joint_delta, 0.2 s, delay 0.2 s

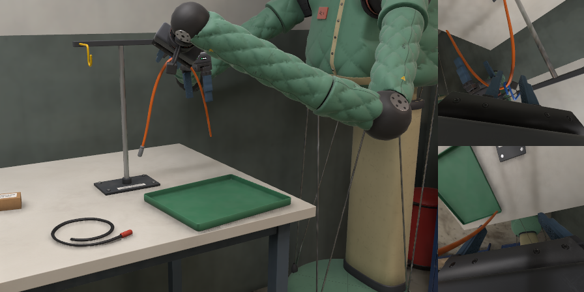R joints 56 11 -57 100 63 -116 70, 701 112 1043, -9 5 -99, 5 -100 -5, 110. L joints 45 37 -28 94 105 -86 86, 823 189 1148, -6 -87 -50, 75 -37 56, 36. Torso joints 784. Camera 1308 1453 1272, -43 -87 -25, -89 45 0

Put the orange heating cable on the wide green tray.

L494489491508482515498500
